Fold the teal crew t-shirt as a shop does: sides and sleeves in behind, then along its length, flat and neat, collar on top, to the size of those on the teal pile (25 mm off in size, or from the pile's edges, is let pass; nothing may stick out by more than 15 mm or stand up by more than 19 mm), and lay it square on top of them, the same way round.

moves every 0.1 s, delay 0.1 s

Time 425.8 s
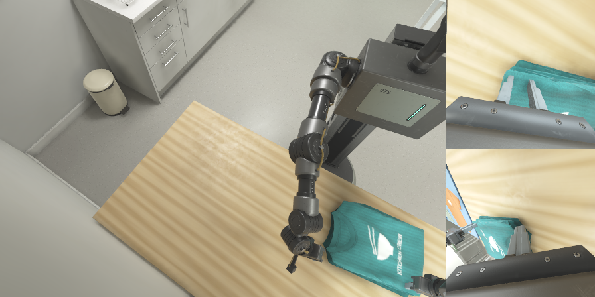C563 R586765267553582478424557532000e571691347 L678777240501600500408501539030e709687290

L496486507500500500495
L494485510
L492483514500499500495
L490484518
L487485522501500500495
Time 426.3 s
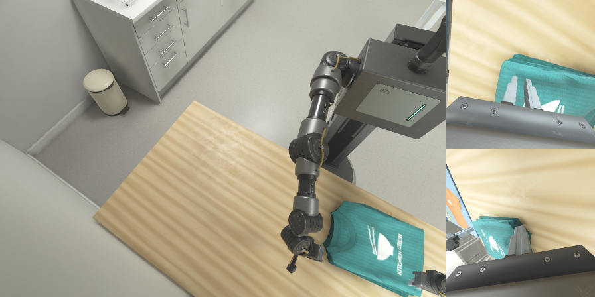C563 R586764267553582478424557532000e571691347 L674769246501600499408501538016e713680289

L485488524
L485491524501500500497e502487501
L487494521500500500500e502489501
L491496515500500500497e502495500
Le501498500
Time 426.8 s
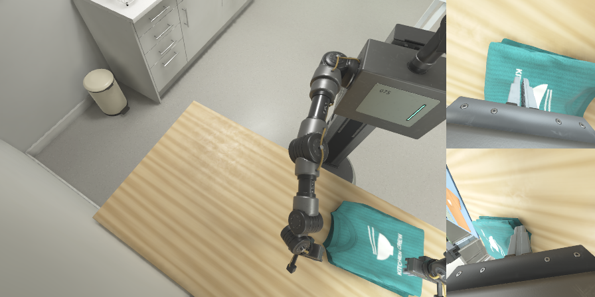C563 R586764267553582478424557532000e571691347 L668765256501600500408501539000e715676289

hold
hold
hold
L495498503
L490497508
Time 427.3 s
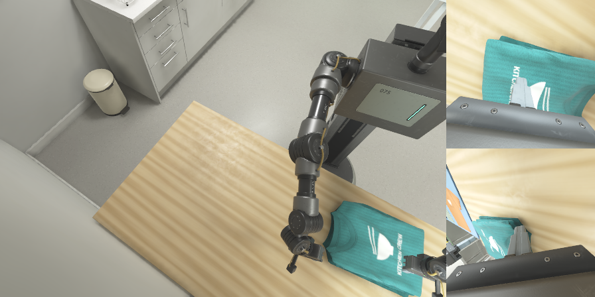C563 R586764267553582478424557532000e571691347 L668765256501600500408501539000e715675289

L483495512
L480494514e487491503
L478494516e484489504
L478494516
L481495514
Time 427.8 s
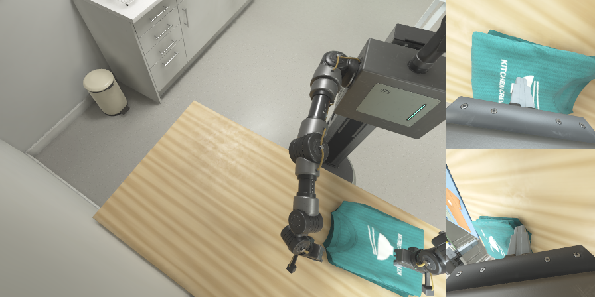C563 R586765267553582478424557532000e571691347 L658762263501600500408501539000e708672291

L485495511
L492498506
hold
hold
hold
L503500507
